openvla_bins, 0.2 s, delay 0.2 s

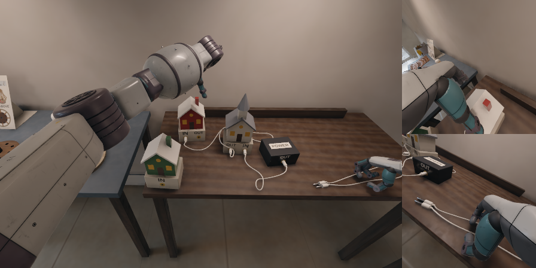R 688 201 811, -21 78 59, -22 -63 75, 14, tips 24 34 133, 26 83 135, 8 54 93. L -50 -199 896, 8 62 78, 89 30 -33, 119, tips 22 14 152, 30 -128 154, 6 -130 155. Base. Camera 702, 0 -76 -64

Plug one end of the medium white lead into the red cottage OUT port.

128 128 130 128 128 128 31 128 128 128 128 128 128 128 128 128 128 128 128 128 128 128 255 128 128 128 128 128 128 128 128 128 128 128 128
